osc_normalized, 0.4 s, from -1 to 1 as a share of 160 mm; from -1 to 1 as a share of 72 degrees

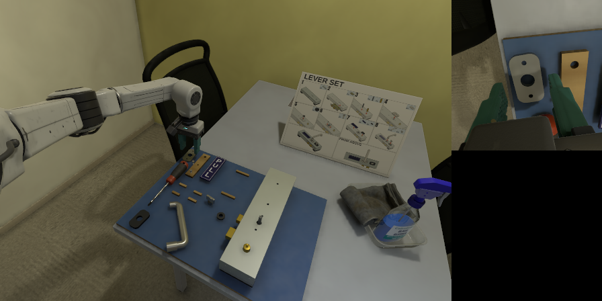R 895 -205 801, 0 0 -100, -43 -90 0, 49. Base. Camera 165 -265 1415, 76 -8 -65, -5 -100 6

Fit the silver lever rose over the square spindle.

[-0.012, 0.001, -0.139, 0.000, 0.000, -0.003, -0.04, 0.000, 0.000, 0.000]
